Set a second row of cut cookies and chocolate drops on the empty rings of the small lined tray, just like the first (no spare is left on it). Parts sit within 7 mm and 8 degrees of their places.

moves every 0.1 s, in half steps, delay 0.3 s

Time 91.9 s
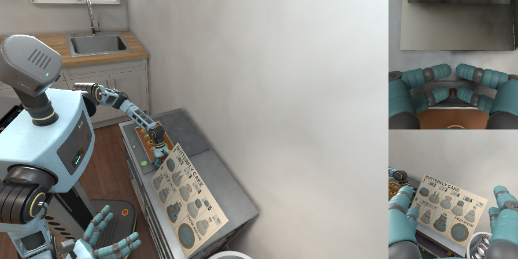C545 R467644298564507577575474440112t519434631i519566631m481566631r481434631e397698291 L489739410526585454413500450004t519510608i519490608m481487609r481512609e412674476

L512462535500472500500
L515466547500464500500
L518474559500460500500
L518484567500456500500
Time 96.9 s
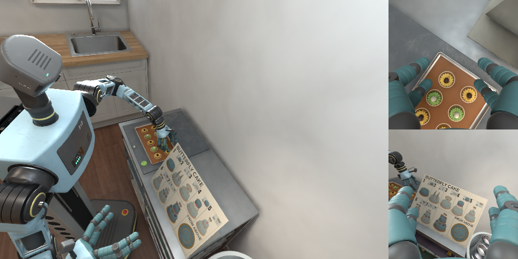C545 R467644298564507577575474440112t519434631i519566631m481566631r481434631e397698291 L493712430543587478454500411070t519543630i519457630m481457630r481543630e407658486

L483480480
hold
hold
hold
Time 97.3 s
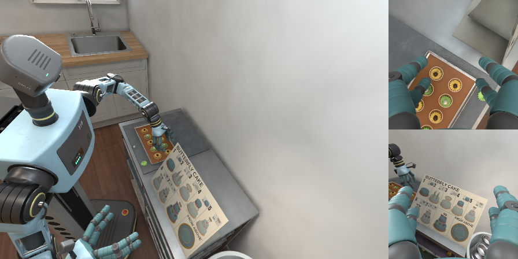C545 R467644298564507577575474440112t519434631i519566631m481566631r481434631e397698291 L487705424539589478450500413072t519544631i519456631m481456631r481544631e408657487

hold
hold
hold
hold
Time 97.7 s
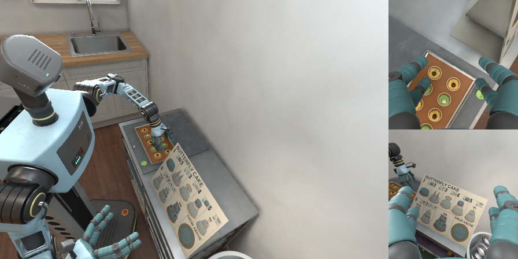C545 R467644298564507577575474440112t519434631i519566631m481566631r481434631e397698291 L487704424539589478450500413072t519544631i519456631m481456631r481544631e408657487

hold
hold
hold
hold
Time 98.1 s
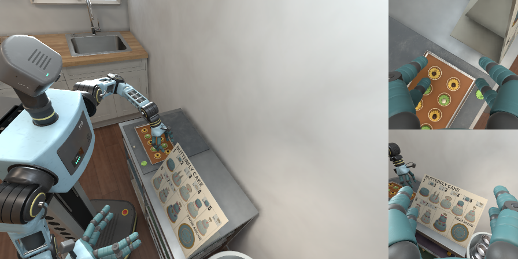C545 R467644298564507577575474440112t519434631i519566631m481566631r481434631e397698291 L487704424539589478450500413072t519544631i519456631m481456631r481544631e408657487

done
